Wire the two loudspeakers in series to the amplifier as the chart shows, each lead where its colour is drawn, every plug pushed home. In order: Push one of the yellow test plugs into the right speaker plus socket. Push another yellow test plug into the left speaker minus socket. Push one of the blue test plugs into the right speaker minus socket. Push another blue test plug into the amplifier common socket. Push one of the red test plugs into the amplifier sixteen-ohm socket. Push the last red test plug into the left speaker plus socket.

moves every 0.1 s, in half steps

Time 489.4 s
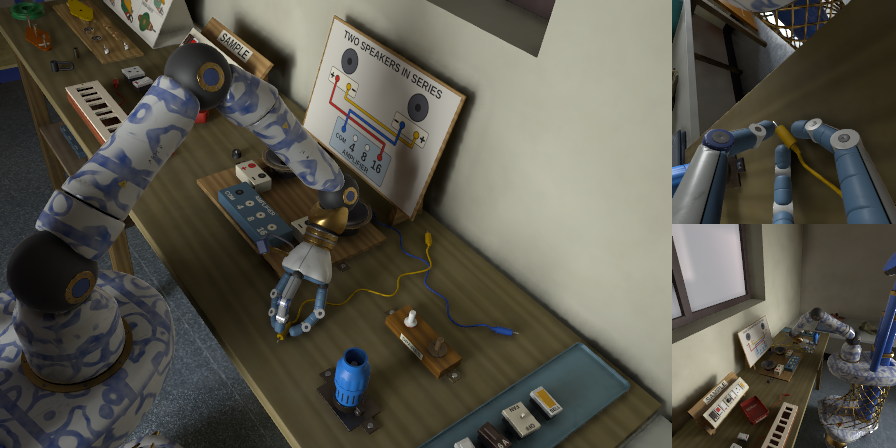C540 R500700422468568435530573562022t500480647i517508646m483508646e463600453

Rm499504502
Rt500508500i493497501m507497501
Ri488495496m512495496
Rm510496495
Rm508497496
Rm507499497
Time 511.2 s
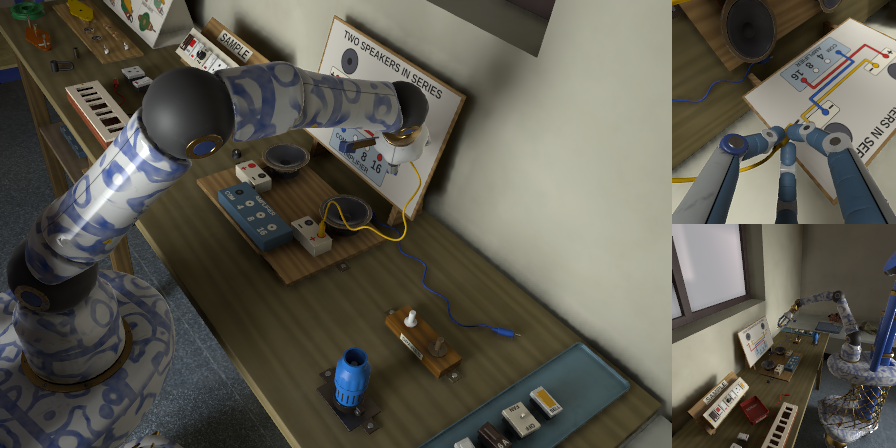C540 R545643479516574565523433571007t500492646i510506647m490512646e473578391

R441434513489476472500
R437440519489476472500
R434446525489474472500
R430454531489474472500
R426462537489476472500
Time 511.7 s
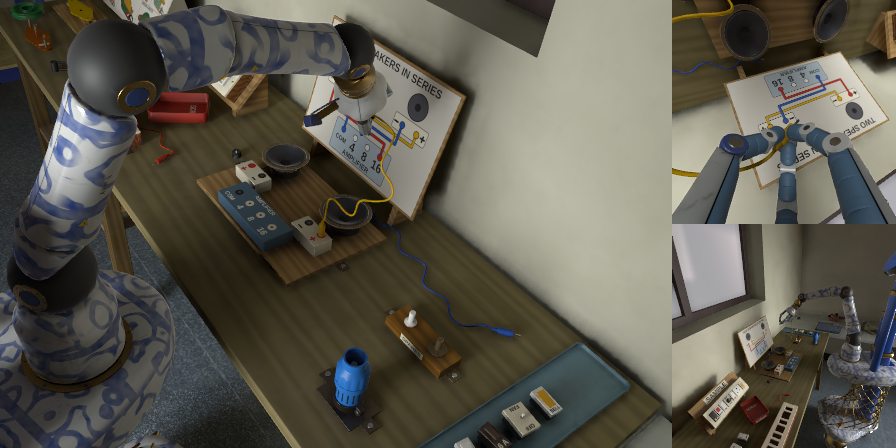C540 R528629485522576561490439579007t500492646i510506647m490512646e455568394

R427472543488476475500
R426480547488474475500
R428490551488474475500
R428498551487476473500
R427506554485476474500
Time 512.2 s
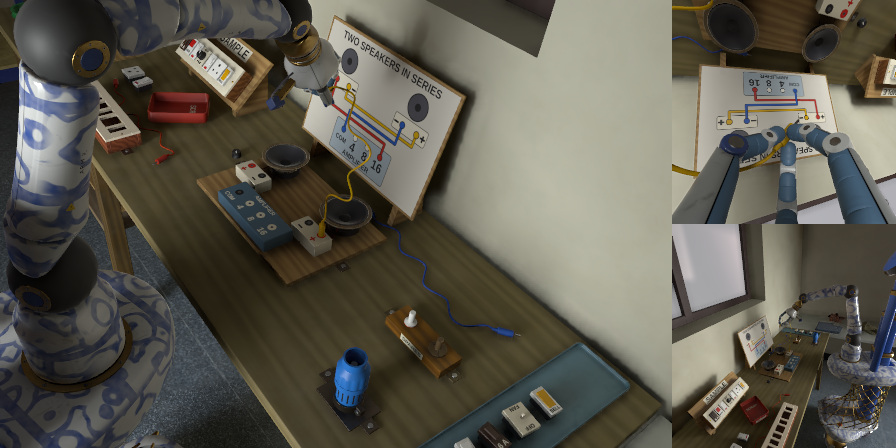C540 R509626497527577558459455579007t500492646i510506647m490512646e441563399

R427514554485476474500
R431524552486474476500
R432532550486474476500
R437542547486474476500
R442552543485476474500
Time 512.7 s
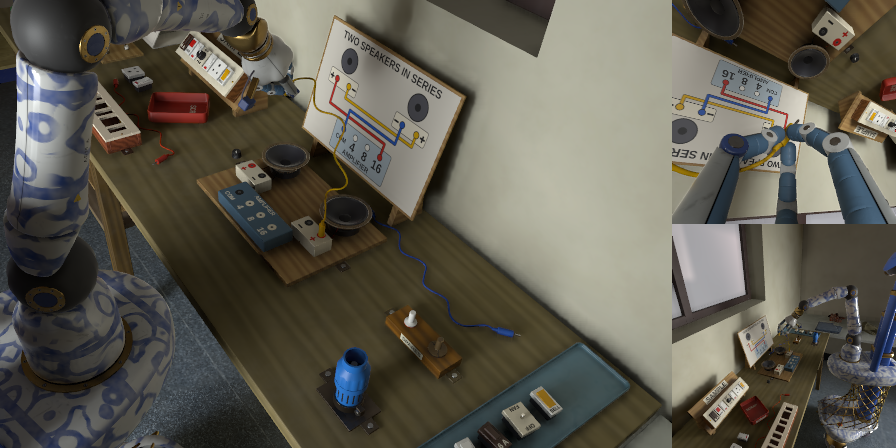C540 R492634510532578554433478571007t500492646i510506647m490512646e438563405

R449562538483476475500
R453570532483476475500
R461578527483474475500
R469580524484474476500
R475584519482474477500e524520548
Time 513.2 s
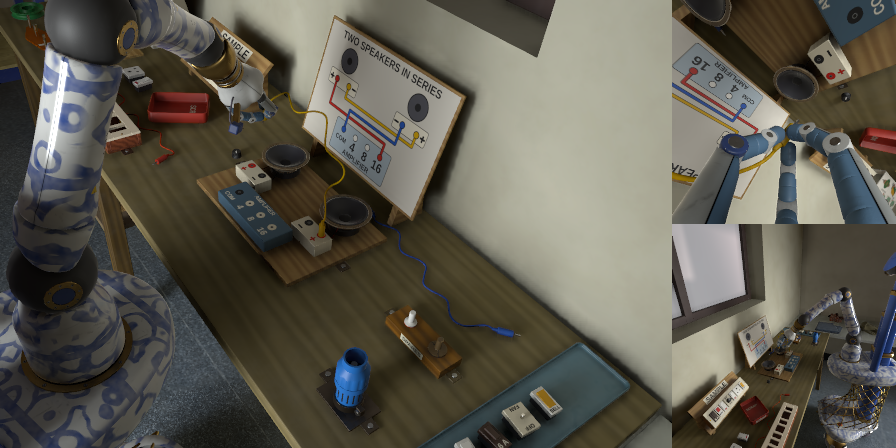C540 R481653518538578550417505555007t500492646i510506647m490512646e442566415

R479584513482476477500e522522549
R486584508482476477500
R490584506482476477500
R493576505485480480500
R496564502490486487500
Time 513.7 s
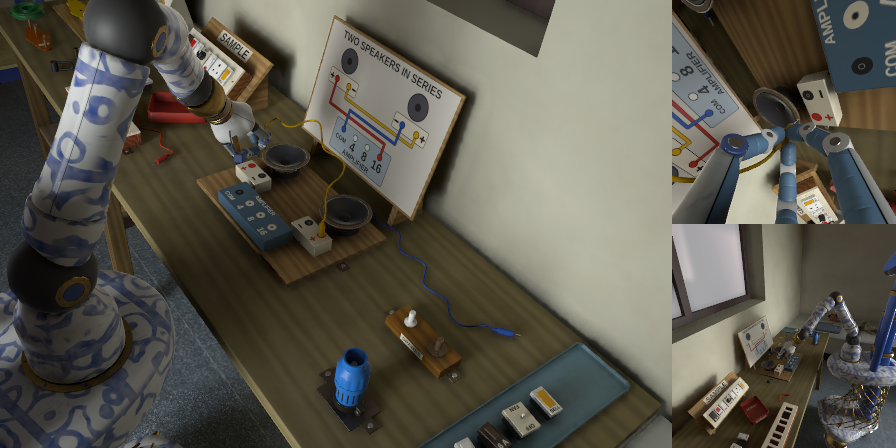C540 R479675520543577546411528535007t500492646i510506647m490512646e447572429

R497546499494492492500
R500528500
R500512500
hold
hold
hold
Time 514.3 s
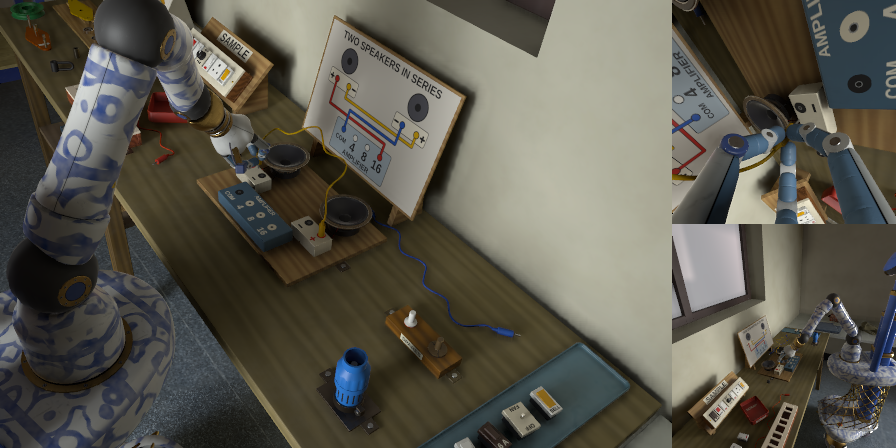C540 R479680520544577546411531533007t500492646i510506647m490512646e449575433

R501502497
R503506497501500497500
R505508496502500495500
R505508496504500494500
R505506496505500496500
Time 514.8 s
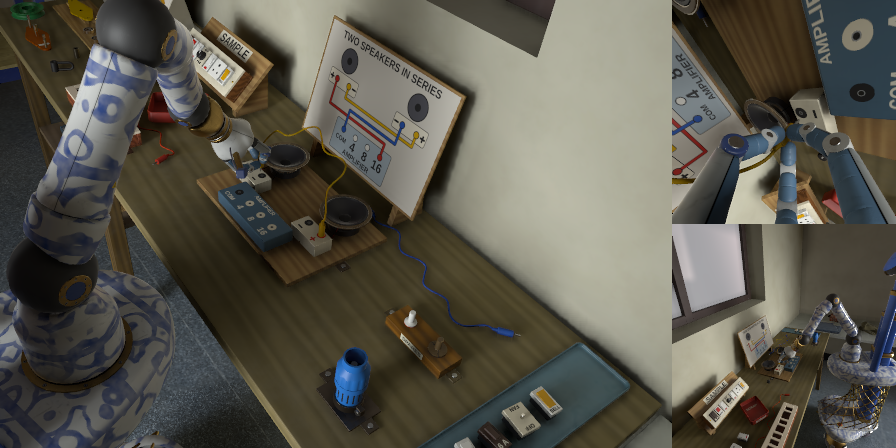C540 R480682519547575548412533534007t500492646i510506647m490512646e449576434

R505506496505500496500
R503508497
R499510498501500497500
R499510498
R500508500
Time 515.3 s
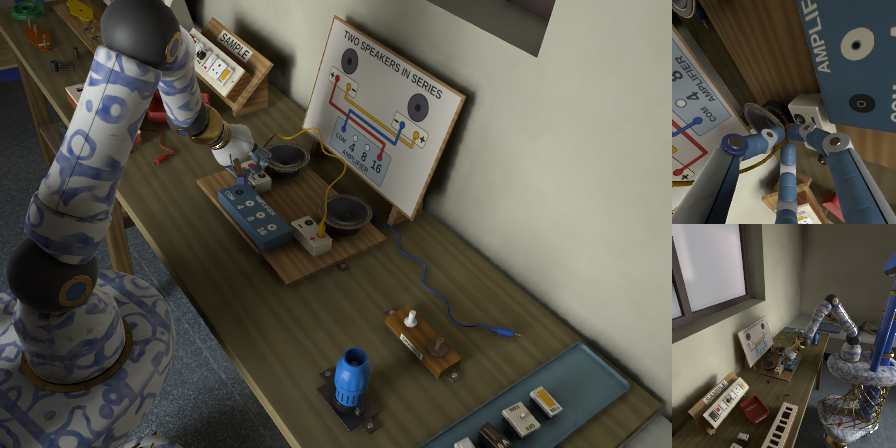C540 R480684519548573549413535534007t500492646i510506647m490512646e450577435

R500508500
R500508500
R500508500498500501500
R500508500497500503500
R500510500497500503500
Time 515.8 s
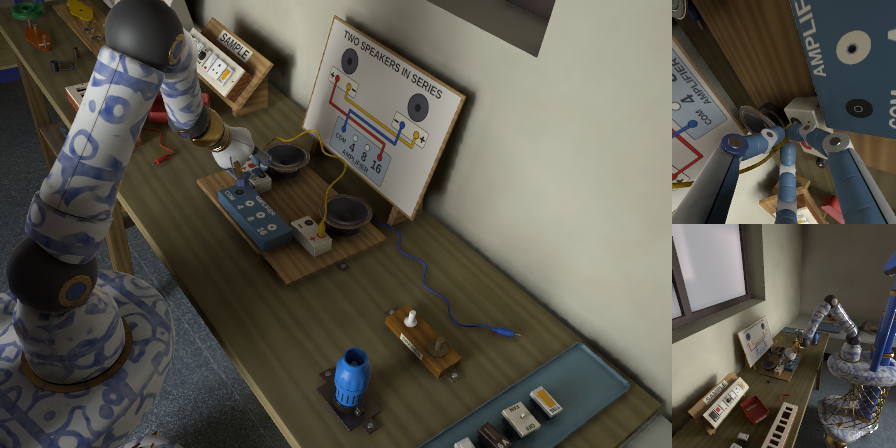C540 R480686519547574548412534534007t500492646i510506647m489511646e451578436

R500510500495500504500
R500510500494500507500
R500510500492500507500
R500512500494500507500
R501514502495500504500
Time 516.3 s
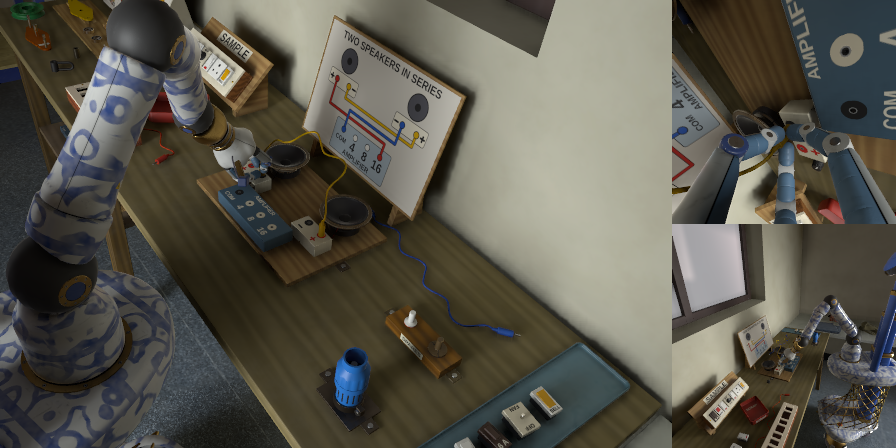C540 R479688519544578545411531532005t500494646i510506647m489509646e451578436

R500516500
R503514501
R503512501498500501500
hold
hold
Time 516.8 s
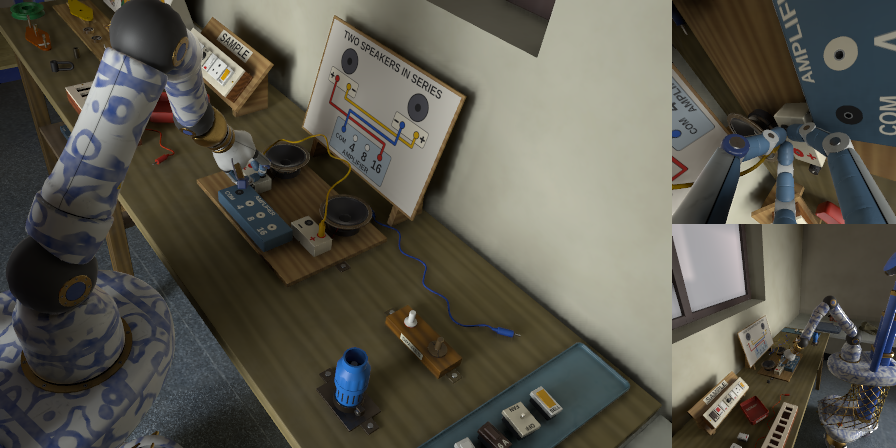C540 R479689519543579544411531532005t500494645i510506647m489509646e452579438

R504504500t500507497m509491495
R504500500497500503500t500502499m503497498
R508494503490500508500t500499500m499500500
R509490507485500515500t500498500i501501500m499500500
R511484511480500519500t500497500i502501500m497500500
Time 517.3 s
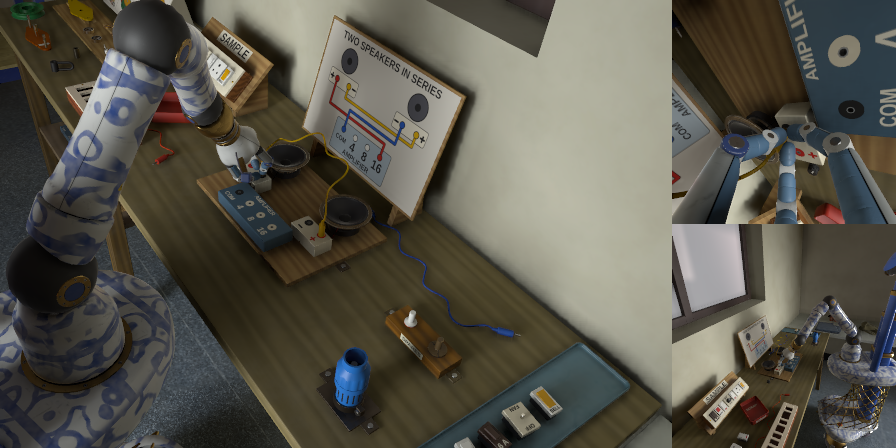C540 R480689519539584539409528530006t500494645i510506647m489511646e453579437

R510482513479500522500t500496501i503502500m496499500
R510482513478500524500t500491501i506503500m493500500
R507484512478500524500t500487500i506503500m490501500
R506484508479500522500t500487500m492501500
R505486507482500518500t500494500m497500500
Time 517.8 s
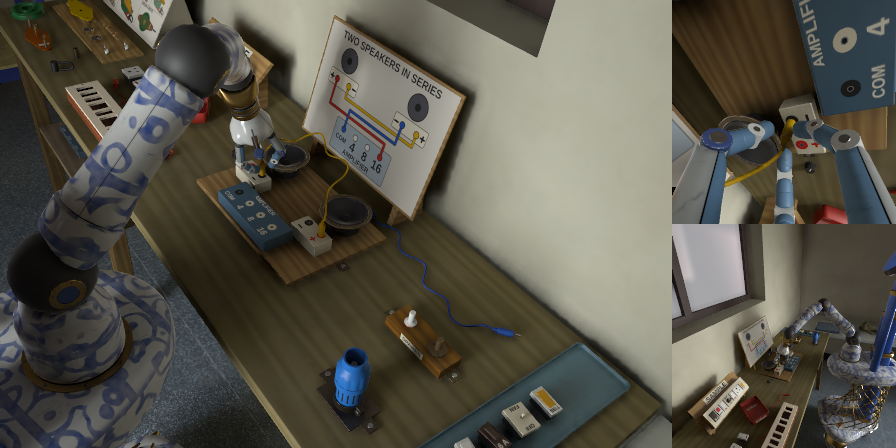C540 R481684521519596519404514526029t500478646i517510647m478513646e465586437

R502492506488500513500t500500501m502498500
R501498502m504498500
Rt500501500
hold
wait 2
Rt500503500i497498500m502498500
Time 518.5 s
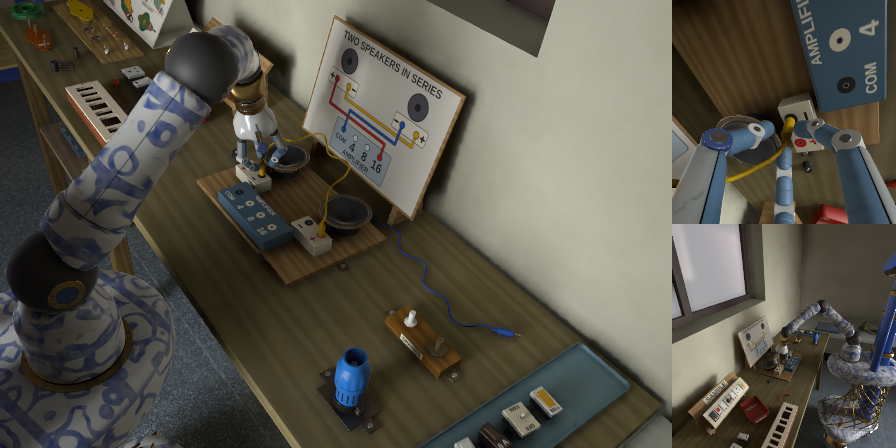C540 R481684521515598516404511525025t500479646i518510647m482511646e468589438

R497500499t500505500i496498500m504498500
Ri496498500m504498500
R497500499t500505500i495497500m504498500
Rt500505500i496497500m504497500
Rt500505500i495497500m504497500
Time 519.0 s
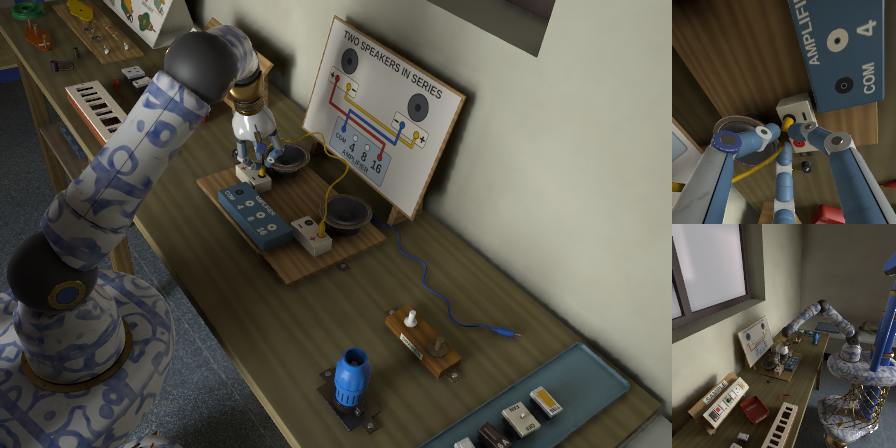C540 R481684521515598516404511525010t500487647i511506647m488507647e467589438

Rt500505500i495497500m504497500
Rt500505500i495497500m504498500
Rt500505500i499500499m501500500
R500500500t500506497i491495494m508495495
Rt500514490i480488485m520489486
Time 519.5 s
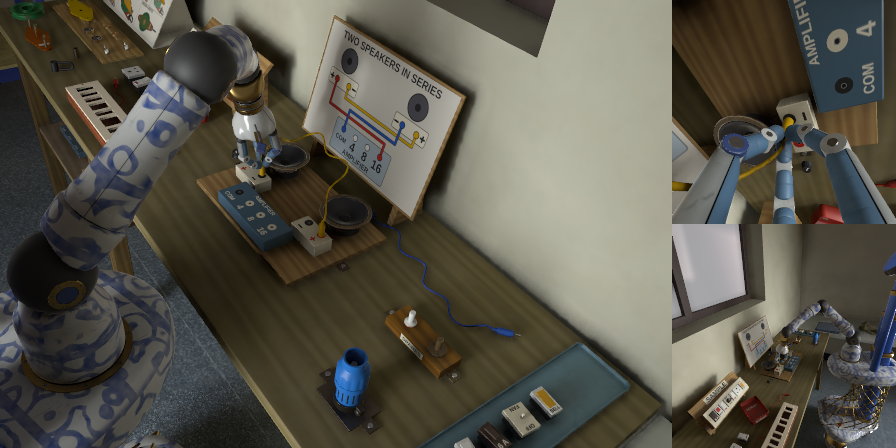C540 R481684521515598516404511525003t500492647i508504646m490506647e467589438

R499504498t500521486i472484479m528484479
R499508498t500518489i477487484m524486483
R500512500t500520488i475486481m527485480
R503516501t500522486i473485478m529483477
R503518503t500523485i472484477m531483476
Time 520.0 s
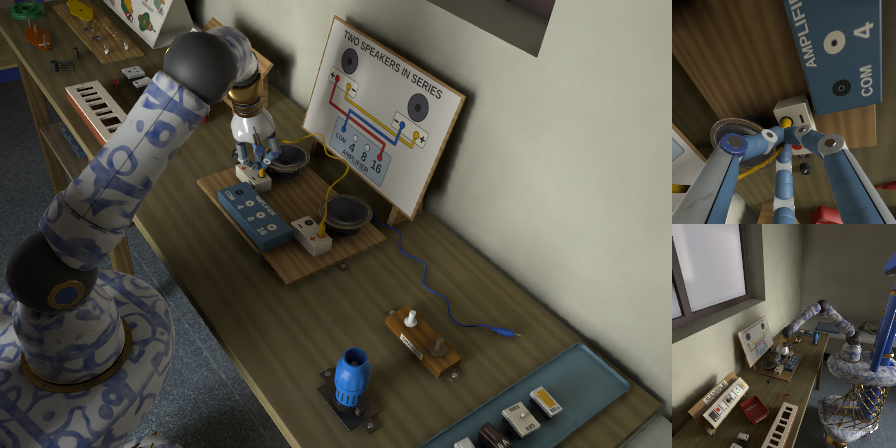C540 R480685521515598516404511525000t500493646i505503645m490505646e467589438

R503518503
R503520503
R503524503
R504528505
R502502504
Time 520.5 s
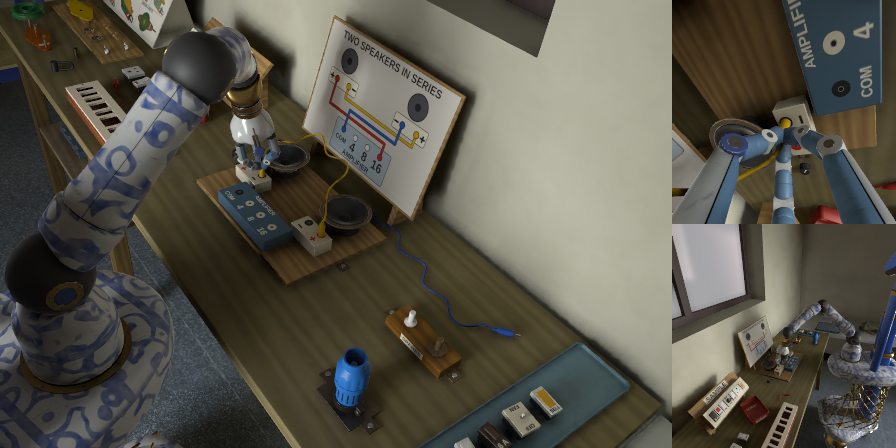C540 R480685520515597517404511525000t500493646i504503645m490505647e467589438

R504502505
hold
hold
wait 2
R501500502500500500500
hold
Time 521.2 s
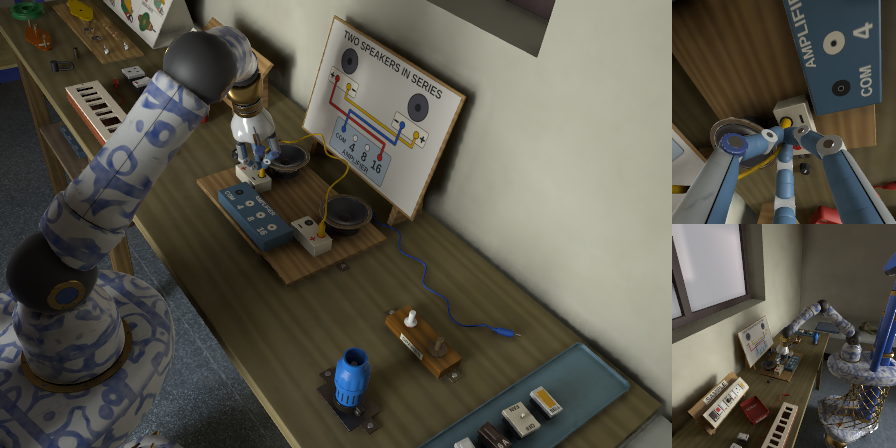C540 R480685520515598516404510525000t500493646i504503645m491506647e467589438

hold
hold
hold
R500500500500500500500
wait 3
Rt500521486i475485478m529483476
Rt500512492i485491488m519488486
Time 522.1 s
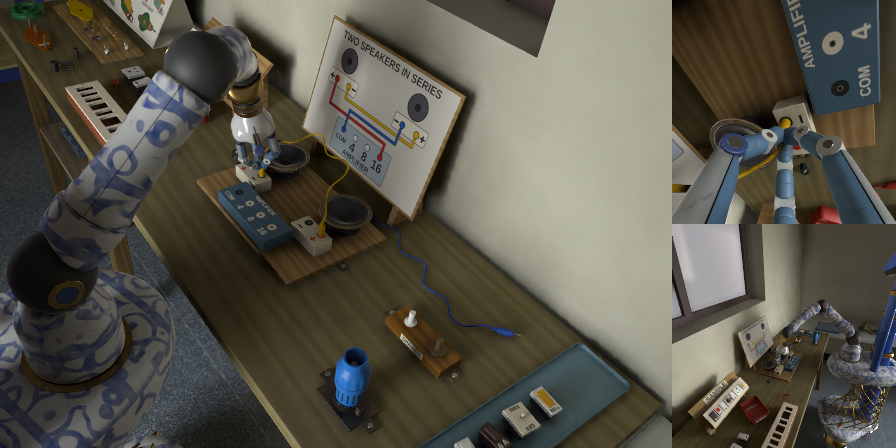C540 R480685520514598515404510525000t500493646i504503645m491506647e467589437

Rt500497499i502501498m502498496
Rt500488500i512507501m492503499
Rt500488501i514509502m491504500
Rt500490502i512507503m491504502
Rt500497501i505503501m496502501
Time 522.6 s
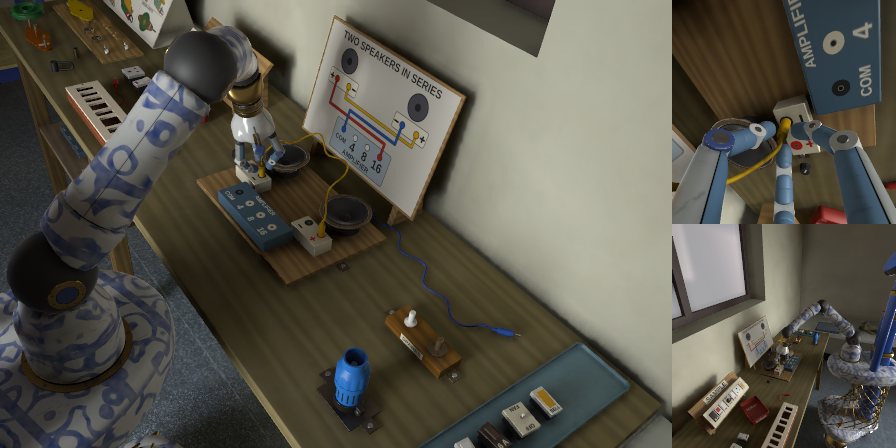C540 R480685520515598515404510525022t500480647i516510646m484509646e467589438

hold
Rt500501500
hold
R500498500
R503492501
R504480500
R509460496
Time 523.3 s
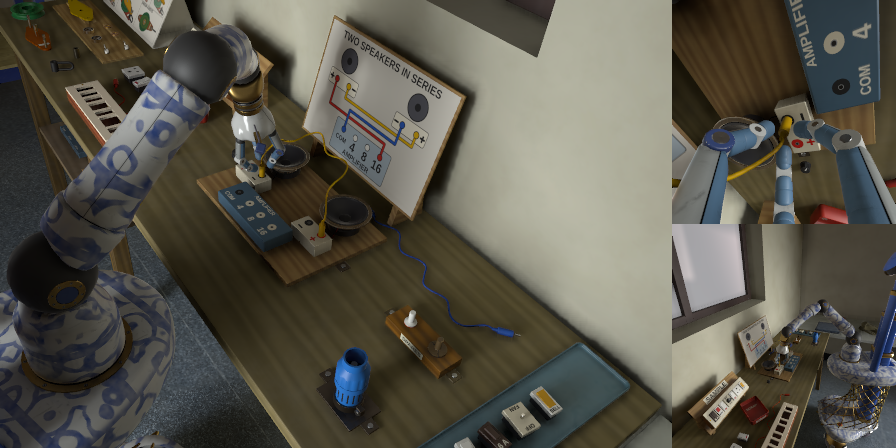C540 R480683521515598515404510525024t500480647i517510646m482510646e467588437

R514440488501500497500
R528428473500500494500m501500500
R542424459496500491500
R555430445495502487500
R562444436496502484500
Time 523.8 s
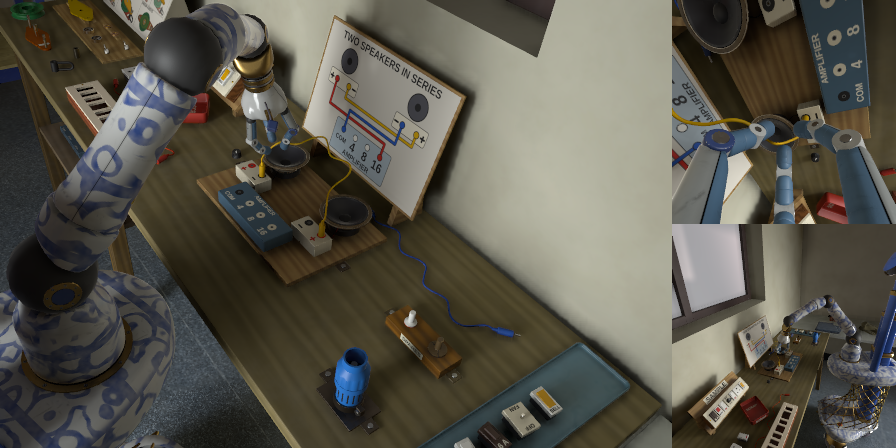C540 R489666512521597514405517526024t500480647i517510646m483510646e464580427

R569458431496502484500
R574468427494502485500
R576478426494502485500
R575484424493502483500
R578488421493502483500
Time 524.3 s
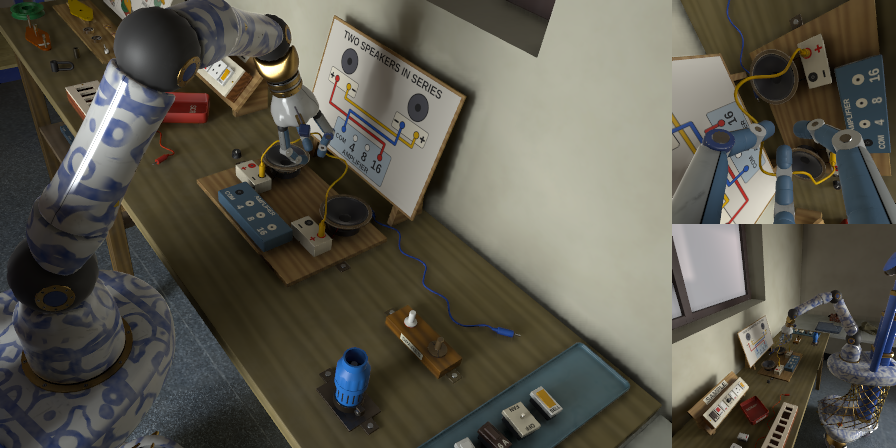C540 R508658493534593510409531526024t500480647i517510646m483510646e459573415

R577492423494502485500e497490467
R577496425494504485500
R578500422492504486500
R575502424492502486500
R575504424494502485500
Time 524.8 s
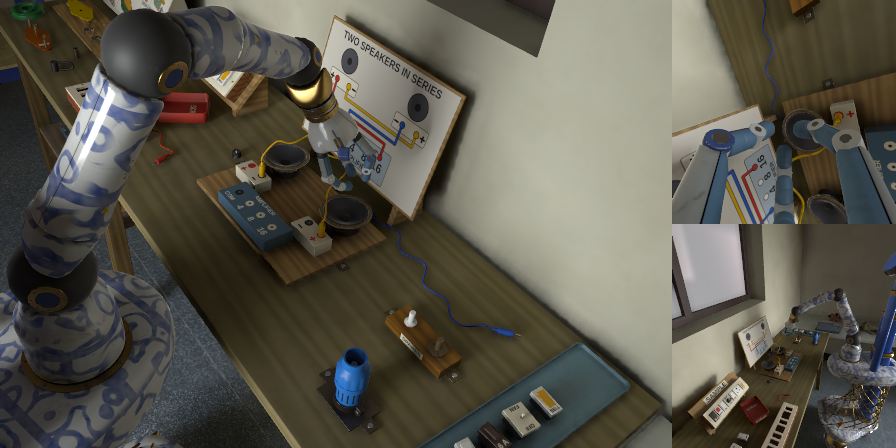C540 R529657473546589504414544526024t500480647i517510646m483510646e459571408

R578506422494502485500
R577508425492504486500
R578512427493504488500
R578514427493502488500
R578516427493502488500e530514483
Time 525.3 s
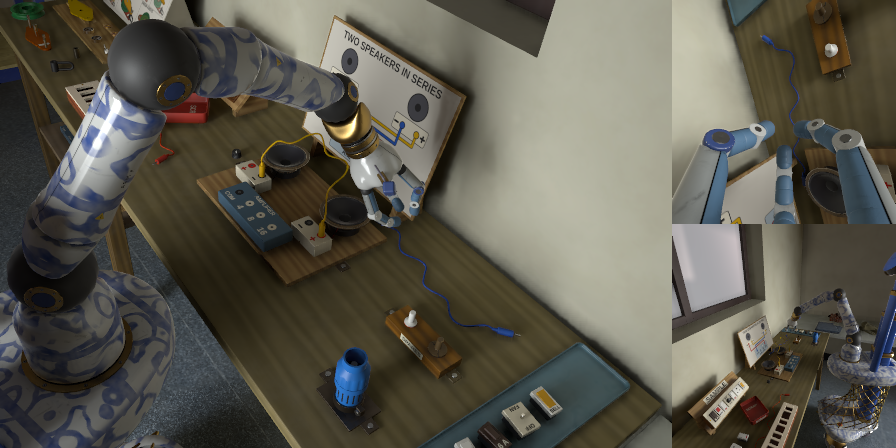C540 R550659453556583497420555525024t500480647i517510646m483510646e462572404

R577520430493502488500e533518486
R580524431493504488500e537522489
R579530435491504489500
R580536437491502489500
R578544442493502488500
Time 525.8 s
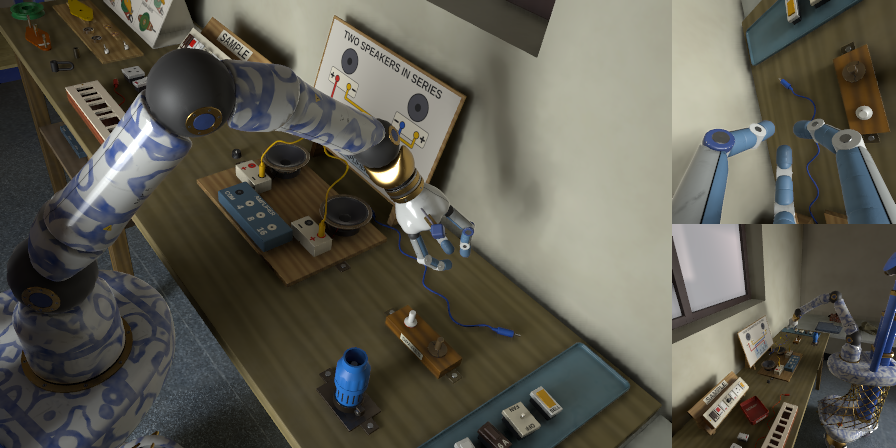C540 R571666434563577490426563522024t500480647i517510646m483510646e473578401

R578554448493504488500
R576564458491504489500
R568574472491504489500e557562518
R558578483492502490500
R543574495493502492500
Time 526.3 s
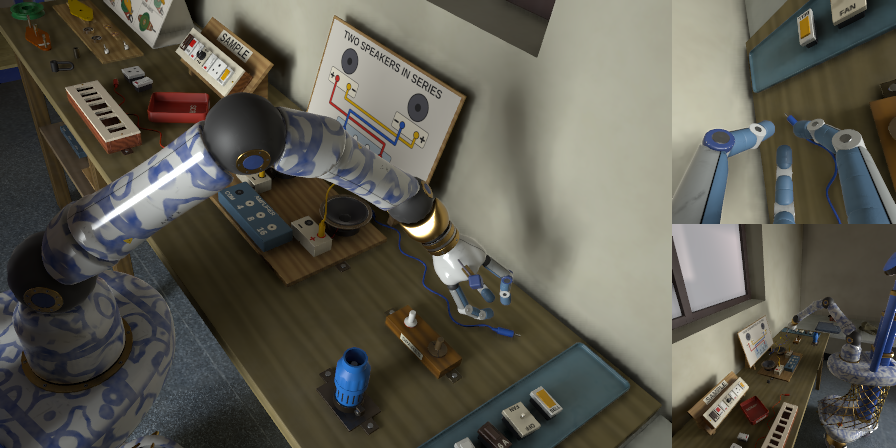C540 R590683424569570483432571519024t500480647i517510646m483510646e487593404

R528560504
R514540507498500496500
R507524506
R502510506
hold
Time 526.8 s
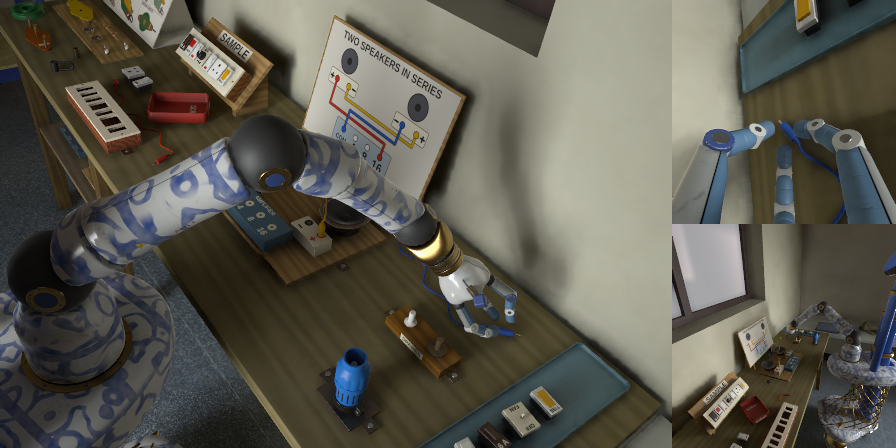C540 R594693425571568481434573518024t500480647i517510646m483510646e492601408

R500500500
hold
hold
R503500501
R507500501
R510502503500502500500
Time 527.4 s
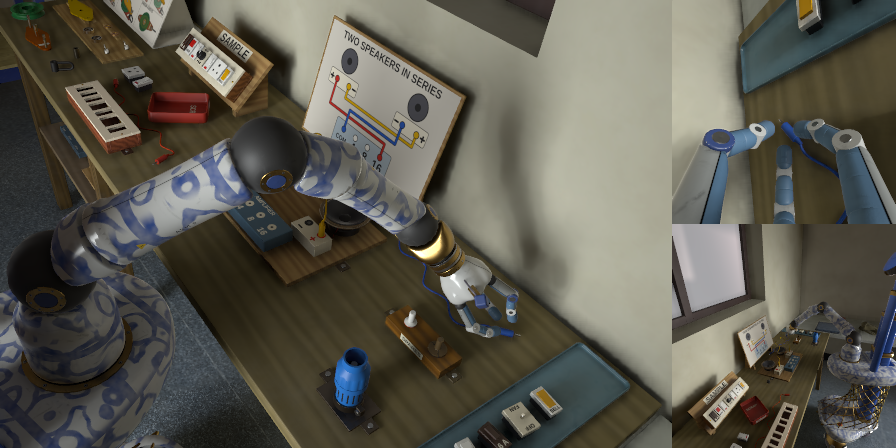C540 R595693425571568481434573518024t500480647i517510646m483510646e492601408

R512506502
R514512503
R514518503
R512520502
R507522501
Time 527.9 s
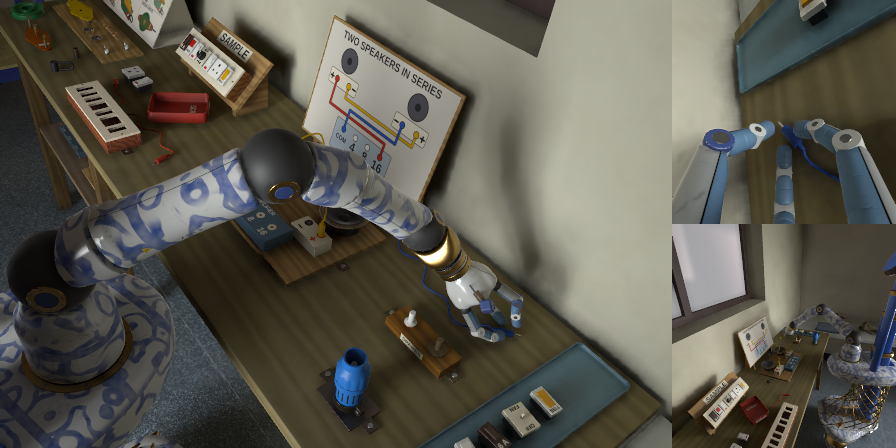C540 R598697426570568480434573518024t500480647i517510646m483510646e495606409

R504518500
R500516500500502500500
R500510500
R500504500
R500504500m499500500
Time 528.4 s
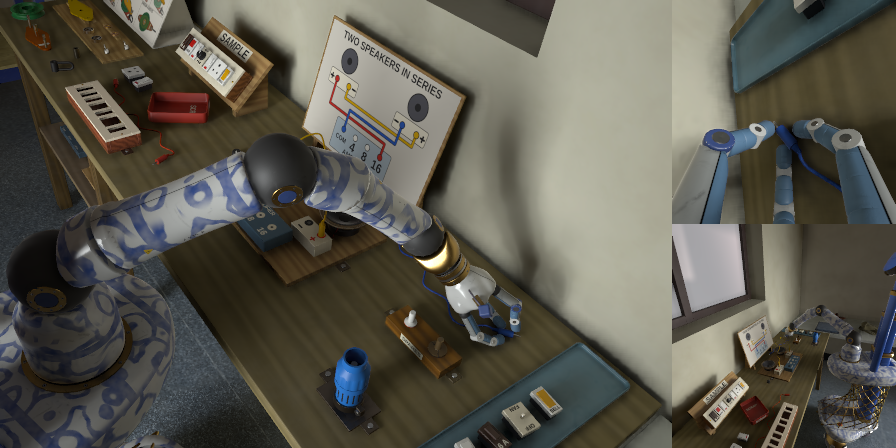C540 R598700426570568480435573519023t500480647i517509646m483509646e496608410

hold
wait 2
R502504499500498500500i500502501m499502501
hold
hold
Rt500508500i493497501m507497501
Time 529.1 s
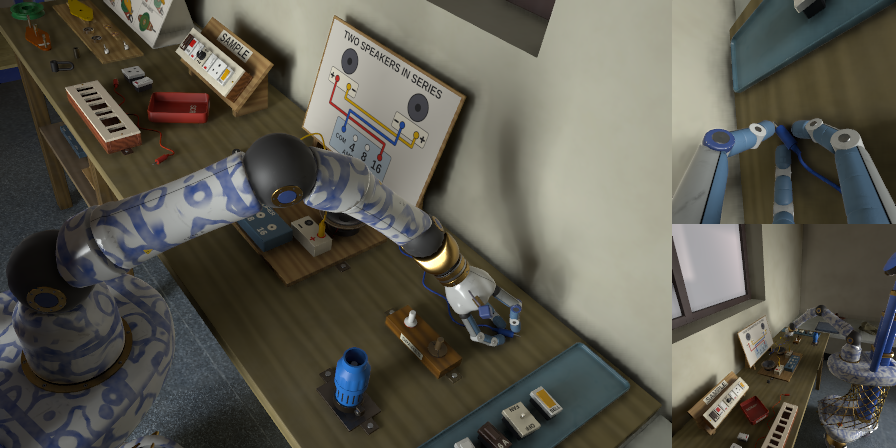C540 R598700426570568480434573518022t500480647i517508646m483509646e496608410

Ri488495496m512495496
Ri490496496m510496496
Ri494499497m506500497
Ri494501498
hold
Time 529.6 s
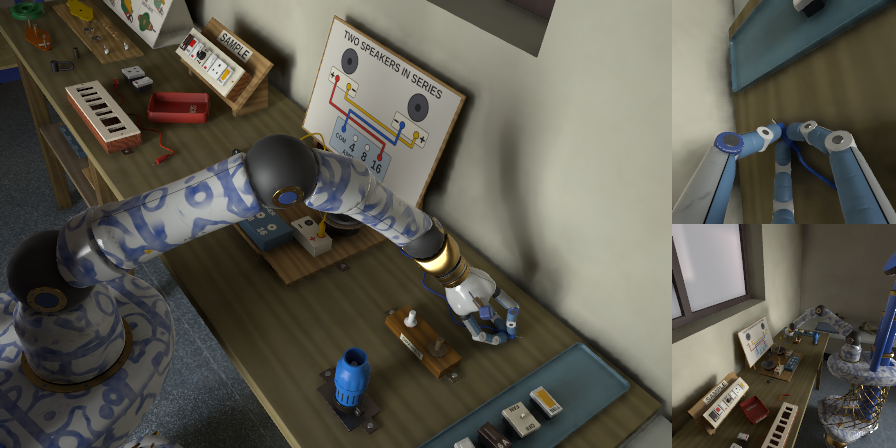C540 R599701425570568480434573518010t500488647i512506646m488506646e496609410

Ri494500498
hold
hold
Ri486494492m513494493
hold
hold
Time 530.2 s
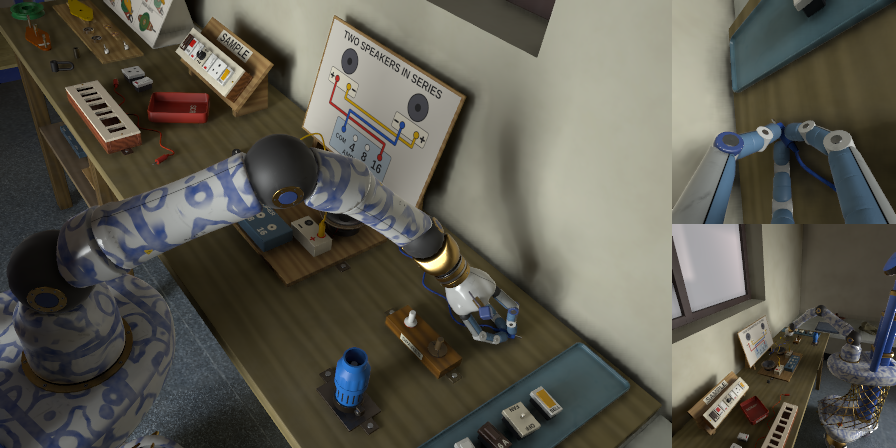C540 R599701426570568480434573518009t500487647i511503645m488504645e496609410

Rt500502499i488497494m513497494
Rt500503498i488498494
Rt500504498
hold
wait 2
Rt500499501i486496493m514496493
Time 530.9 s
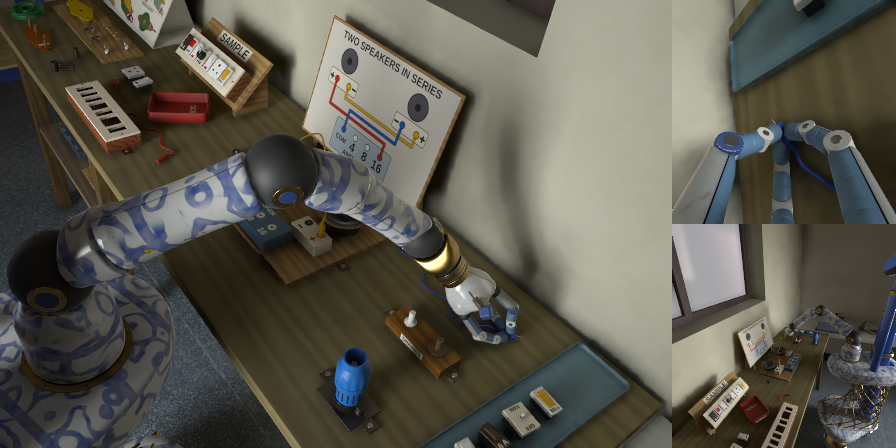C540 R599701426570568480434573518007t500489646i511503645m488504645e496609410

Rm515496493
hold
Ri485498493m514497493
Rt500501500
Rt500502499
